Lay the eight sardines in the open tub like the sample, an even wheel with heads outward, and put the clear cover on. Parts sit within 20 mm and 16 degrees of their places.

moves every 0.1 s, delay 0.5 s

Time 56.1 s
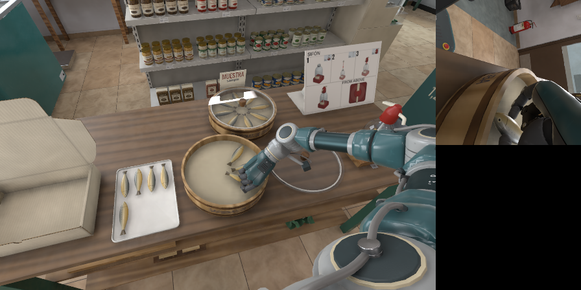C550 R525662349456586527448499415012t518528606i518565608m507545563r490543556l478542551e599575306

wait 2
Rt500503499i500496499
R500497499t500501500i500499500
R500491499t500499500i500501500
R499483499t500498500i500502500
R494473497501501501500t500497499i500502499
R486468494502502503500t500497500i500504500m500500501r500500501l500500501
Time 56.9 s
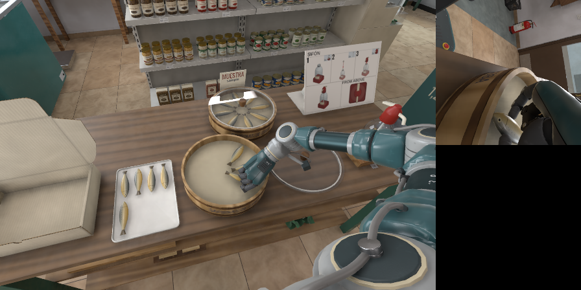C550 R525661349456585527448499415012t518528606i518565608m507545563r490543556l478542551e599575306

R470474490504506506500t499497500i499504500m500499505r500499502l501498503
R456486486506510508500m500498507r500498506l500499503
R447495483505513506500m500498508r500499504l501498505e496504504
R445499483503514503500m500500506l500500503e490508510
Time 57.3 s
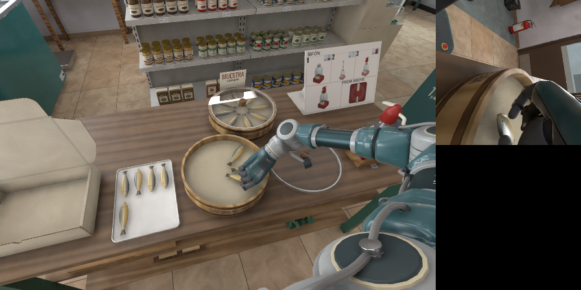C550 R524657349456585527447499415015t518526607i518567608m507545563r490543556l478542551e600573305

R445500483501514501500m500500504r500500502l500500503e485512514
R447500483501514500500l500500502e481510518
R453499485501513500500r500500502e479508519
R459499487501511500500r500500502
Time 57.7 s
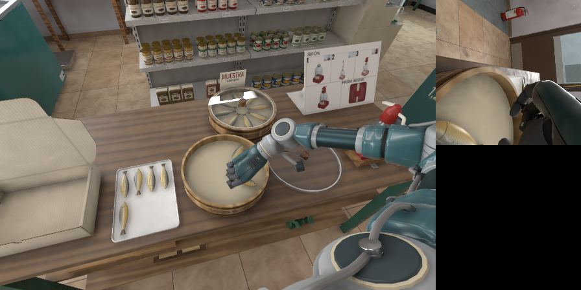C550 R511648346452580536439500421019t517523607i517571608m507544568r490541561l478540554e602570304

R464500488500509500500l501500501
R462499487500509500500r500500502e479528507
R458499486500511500500e477545500
R454500485501513500500m500500501r500499501e471553496
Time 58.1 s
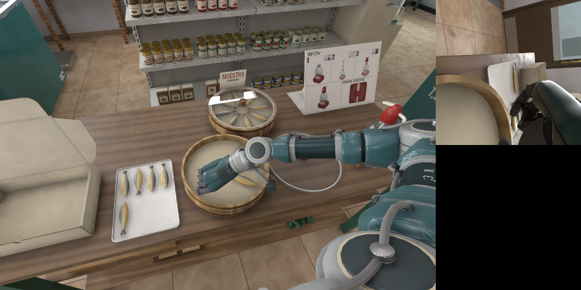C550 R490648340459579546425500434019t517523607i517571608m507543574r490541563l478540558e597574309

R450499485501514500500e461554496
R446499485501514500500
R444499484501515500500
R444499483501515500500
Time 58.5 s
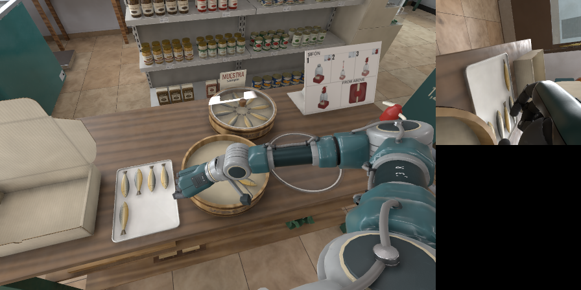C550 R475648335465579551417500444019t517523607i517571608m507543574r490541565l479540559e588580315

R445499482500515500500
R446502483499514499500
R449509484498513499500
R458518486497510499500
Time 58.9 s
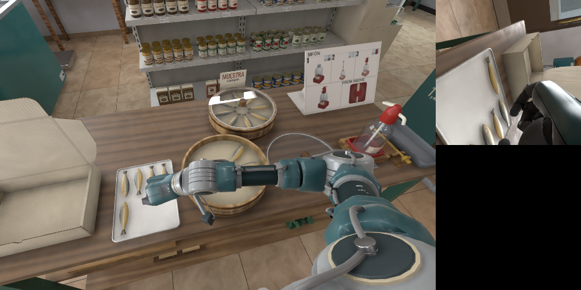C550 R456648330475579556408500460019t517523607i517571608m507543574r490540566l479540559e573601314

R475527490497506499500
R491529495
R500519498
R500507499500500500500
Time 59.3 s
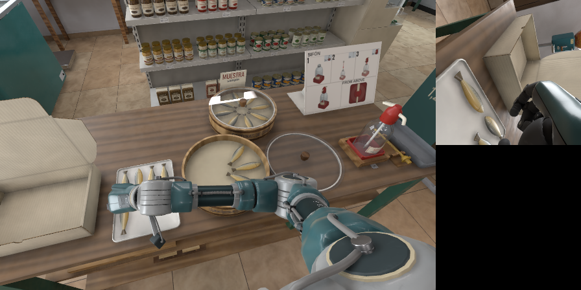C550 R434648324487580559402500479019t517523607i517571608m507543575r490540566l479540559e548618309

hold
R499500499
hold
R499508500499500500500
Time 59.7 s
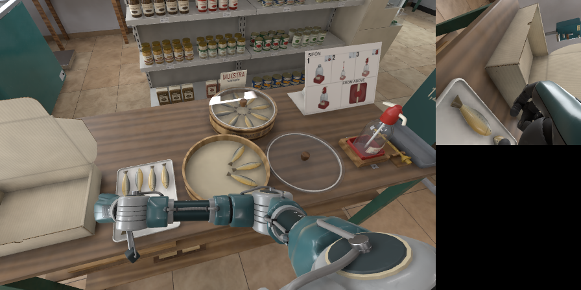C550 R426658321493582557401500487019t517523607i517571608m507543575r490540566l479540559e535624303

R498520501497499501500
R497526501496499501500
R498523500497499501500
R500517499
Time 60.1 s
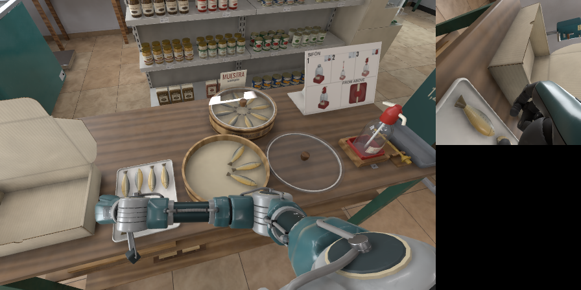C550 R426659321493582557401500487019t517523607i517571608m507543575r490540566l479540559e535624302

R502513499
R502508499
R501504499
hold
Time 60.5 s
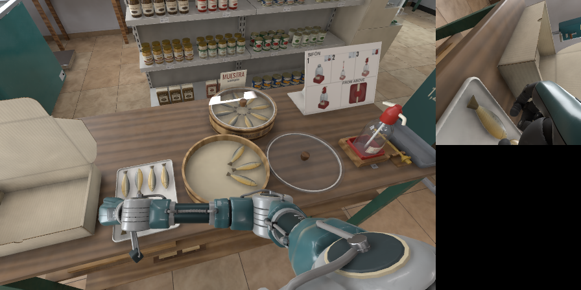C550 R425667322492584553401499486019t517523607i517571608m507543575r490540566l479540559e535625301

hold
hold
hold
R499501499
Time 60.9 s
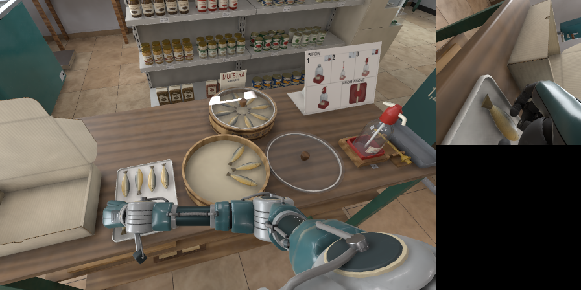C550 R426671322491585553401498486019t517523607i517571608m507543575r490540566l479540559e535626300

hold
hold
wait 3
R500501499499500500500
R500502498
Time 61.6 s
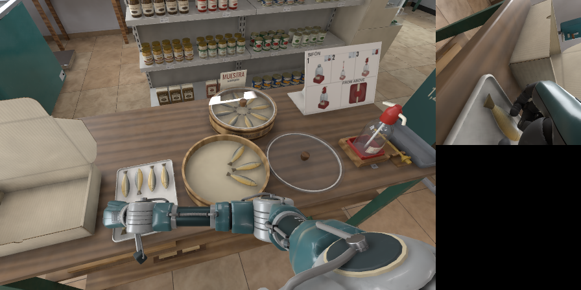C550 R426672322491585553401498486019t517523607i517571608m507543575r490540566l479540559e535626300

hold
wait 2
R500501499501500500500
hold
R500501499
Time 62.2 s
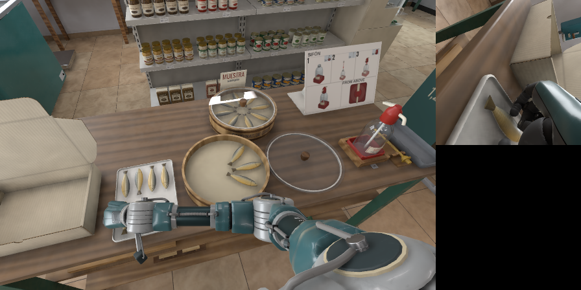C550 R426673322491585552401498486019t517523607i517571608m507543575r490540566l479540559e536626300

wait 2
R499500499
Rt500503500i500497500
R499501499t501505500i501495500
R500501499i501495500
R500501499i501495500
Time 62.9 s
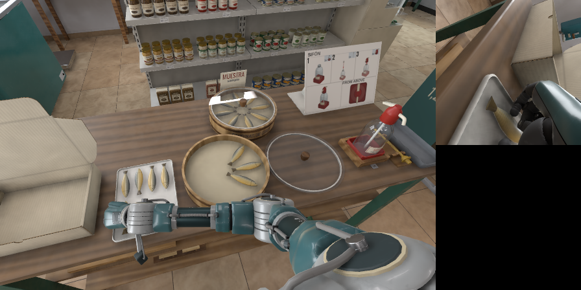C550 R426673322491585552401498486019t517523607i517571608m507543575r490540566l479540559e536626299

Rt500502500i500495500
Rt499499499i500498499m500500499
Rt500501498i501497497m500500497r500501498l500500498
Rt500502498r500500497
Rt500501499i500499499m500500497l500500497
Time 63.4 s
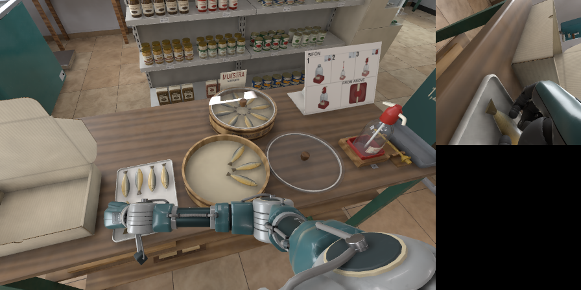C550 R426673322491585552401498486013t517527607i518567608m507543575r490540566l479540559e535626299

Rt500502500i500497500m500500497r500500497
Ri500497500m500500497r500500497l500500498
Rm500500497l500501498
Rr499501498
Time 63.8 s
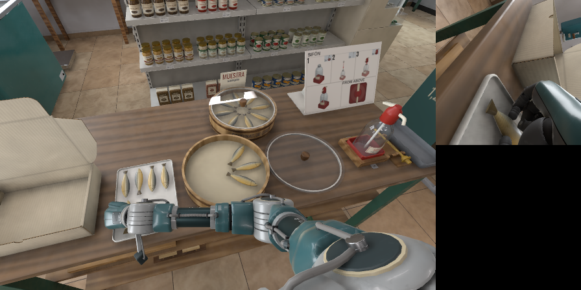C550 R426674322491585552401498486012t517526606i518565607m507543572r490540565l479540558e535626299

hold
hold
hold
R500501499
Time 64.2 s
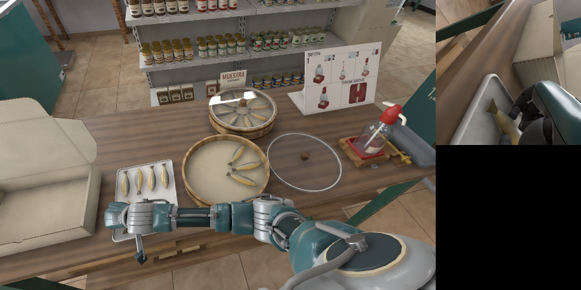C550 R426674322491585552401498486011t517527606i517565608m507543569r491540561l479540555e535626299

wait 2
R500500499t500502499i500496499m500501499r500501499l500500499
R500498499i501495498m500501498r500501498l500500498
R499494499t500503499m500500497r500501498l500501498
R499488499t500501499i500497499m500500498r500501498
R499480499m499500500r500501500l501500500e499494509
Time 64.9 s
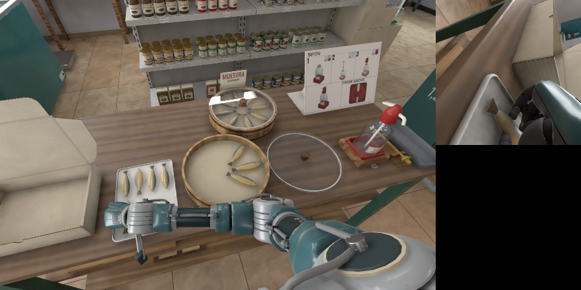C550 R426674322491585552401498486011t517528606i517565608m507543567r490541560l478541554e535626299

R500472499m500500501r500500501l501499501
R499462499502500500500m500500502
R499455499504500500500t500502499i500496499
R501449500506500500500
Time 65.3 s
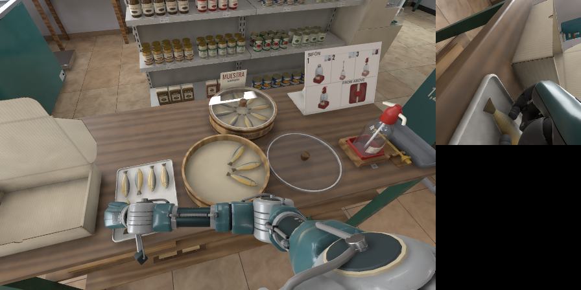C550 R426673322491585552401498486011t517528607i518565608m507544566r490542558l478541553e536626300

R505447503506499500500
R516453512504499500500t500502499i501496498r500500501
R527464521502499500500t500503499i501495498r499500500
R537480529m500500499r500500499l500500499
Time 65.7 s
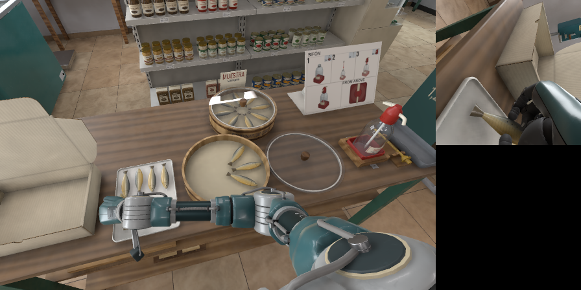C550 R426662322491584553401498486011t517528606i518564608m506544566r490542559l479541553e536624303

R542492531500499499500m500500498r500501498l500501499
R544499533500499499500t500502498i501496498m500500499r500500499
R544500533500499499500l500500501
R544500533500499500500m500500501r500500501
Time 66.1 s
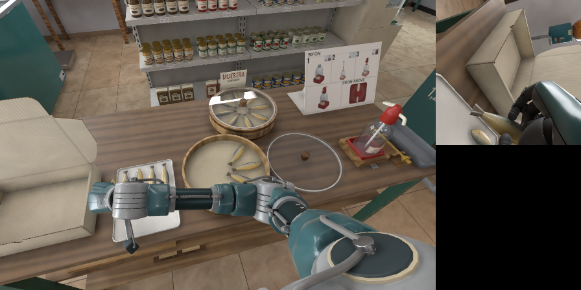C550 R428642324490580559401499485010t518528606i517564608m506544567r490542559l479541553e537619309

R544500533500498500500t499502499r500500501l501499501
R544500534m500500501
R544500534500499499500
R544499533
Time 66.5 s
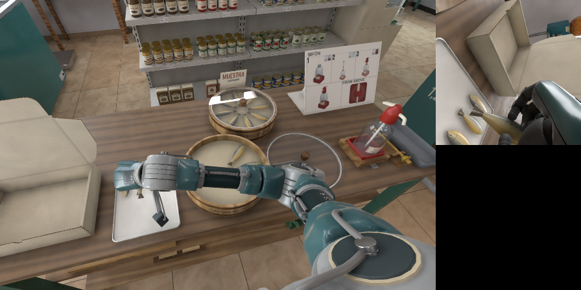C550 R444637336489580559401499483010t518528607i518564608m506544565r490542558l478541552e553612314

R545499533500499499500
R545499533
R544500534500499500500
R544500533499498500500
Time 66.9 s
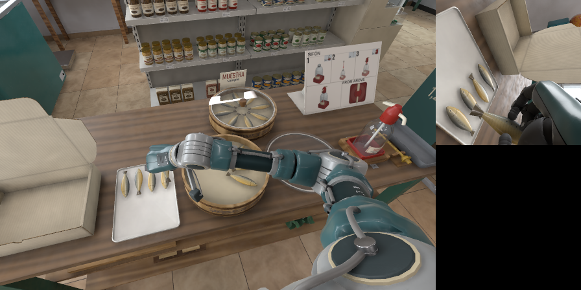C550 R462637350488580559402499481010t518529607i518564608m506544566r490542559l479540554e571602315

R543501532498498499500
R538508528496499499500
R530518522494499498500
R517529513493499498500
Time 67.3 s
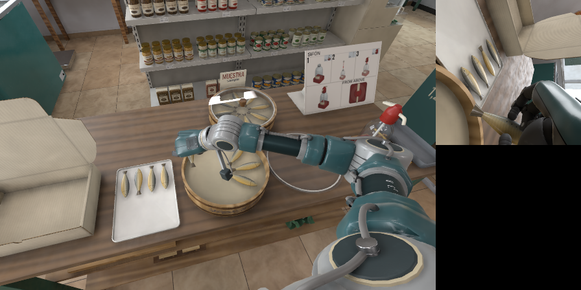C550 R480636364488580559402500480010t518528607i518564608m506544566r490542559l479540554e585590313

R506534505495500499500e490511504
R500534500497500499500
R499529500
R499524500
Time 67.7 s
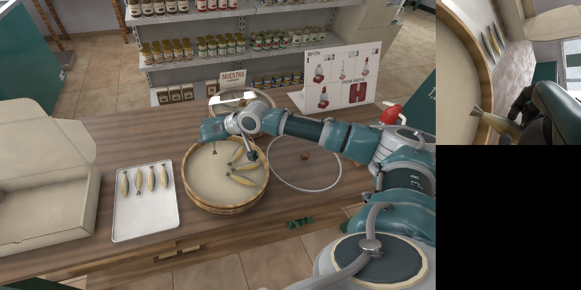C550 R497638378488581557402500478010t518528607i518564608m506544566r490542559l479540554e591582311

R499519500
R499513501
R499510500
R499505500
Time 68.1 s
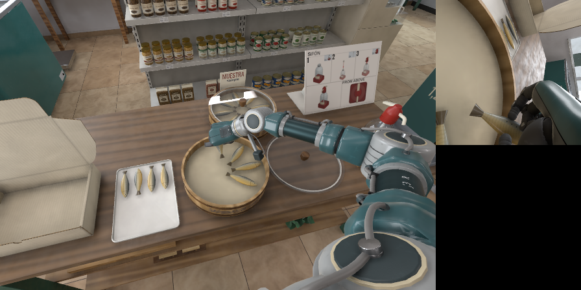C550 R502650382489586550402500478010t518528607i518564608m506544566r490542559l479540554e588585312

hold
hold
R499499498
hold
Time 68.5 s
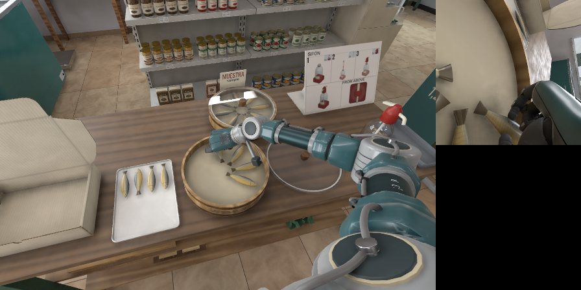C550 R502658382489586550403501478011t518528607i518565608m506544566r490542559l479540554e585590312

Rt500501499i500498499
R499498498t501500500i500499500
R499494499t500499500i500501500
R500487499t500498500i500502500
R497477498501500501500t499497500i500503500
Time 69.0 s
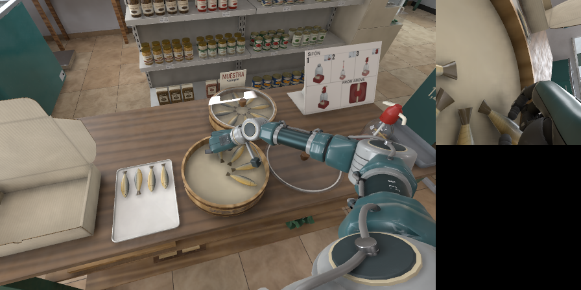C550 R502661383489586550403501478011t518528607i518565608m506544566r490542559l479540554e585591312

R490468495503500501500t499497500i499504500
R477470490506500501500t499496500i499505500m500499504r500500502l500499502
R462481484511501502500i499504499m500500505r500501503l500498503
R450492479511501503500t500498499m500500506r500501504l501498503
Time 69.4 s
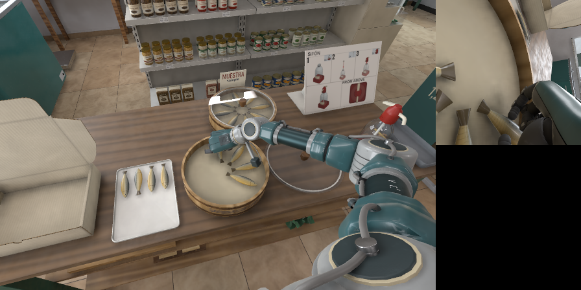C550 R502659383489586550403501478012t518527607i518565608m506544566r490542559l479540554e585590312

R445497477507501502500r500500502l501499502
R446498478r500500502l501500502
R446498478m500500501r500499501
R447499478499501500500m500500501r500499501
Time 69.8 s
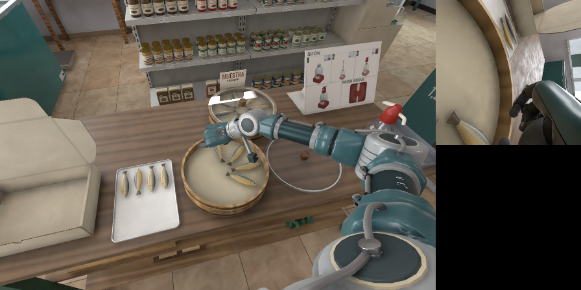C550 R496649381488583555403501478018t517523607i517571608m506543569r490542560l478540555e587587313

R448499478495501499500r500499501l500501501
R453503481490501498500r500499501
R460511484485500497500r500499501
R472520488485500497500r500499501l500500501
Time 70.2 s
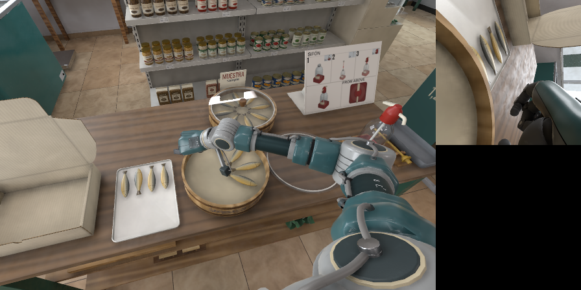C550 R475647373487578562402500479021t517522606i517572608m506544573r490542563l479538558e579594315

R486528493489500498500r500499501
R496525496494500499500
R500514498
hold
